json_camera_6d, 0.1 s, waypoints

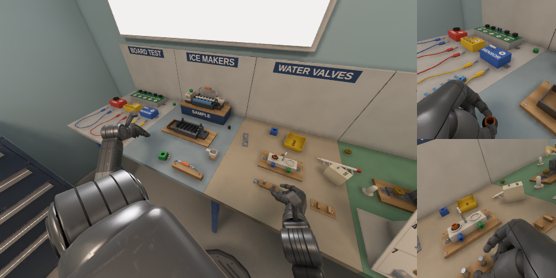R 264 187 535, -23 -12 97, 95 -22 20, 18, tips 15 23 124, 15 70 125, 6 43 75, -10 40 66, -22 39 60. L -346 -28 785, 46 32 83, 65 52 -56, 3, tips 15 -34 124, 16 -61 126, 6 -44 66, -10 -40 59, -21 -40 53. Base. Head 42 42. Camera 571, -2 -72 -69
{"right": {"position": [0.264, 0.187, 0.535], "rotation": [-0.192, -0.967, -0.167, 0.953, -0.224, 0.202], "gripper": 0.018, "thumb": [0.015, 0.023, 0.124], "index": [0.015, 0.070, 0.125], "middle": [0.006, 0.043, 0.075], "ring": [-0.010, 0.040, 0.066], "little": [-0.022, 0.039, 0.060]}, "left": {"position": [-0.346, -0.028, 0.785], "rotation": [0.612, -0.791, -0.031, 0.646, 0.521, -0.558], "gripper": 0.003, "thumb": [0.015, -0.034, 0.124], "index": [0.016, -0.061, 0.126], "middle": [0.006, -0.044, 0.066], "ring": [-0.010, -0.040, 0.059], "little": [-0.021, -0.040, 0.053]}, "base": [0.000, 0.000, 0.000], "head": [0.741, 0.734]}

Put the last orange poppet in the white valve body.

{"right": {"position": [0.265, 0.187, 0.535], "rotation": [-0.201, -0.965, -0.166, 0.953, -0.232, 0.196], "gripper": 0.019, "thumb": [0.015, 0.023, 0.125], "index": [0.015, 0.070, 0.125], "middle": [0.006, 0.043, 0.074], "ring": [-0.010, 0.041, 0.066], "little": [-0.021, 0.039, 0.060]}, "left": {"position": [-0.298, -0.095, 0.708], "rotation": [0.710, -0.691, -0.135, 0.467, 0.605, -0.645], "gripper": 0.000, "thumb": [0.016, -0.048, 0.120], "index": [0.018, -0.046, 0.121], "middle": [0.006, -0.044, 0.063], "ring": [-0.010, -0.040, 0.057], "little": [-0.021, -0.040, 0.053]}, "base": [0.000, 0.000, 0.000], "head": [0.739, 0.734]}
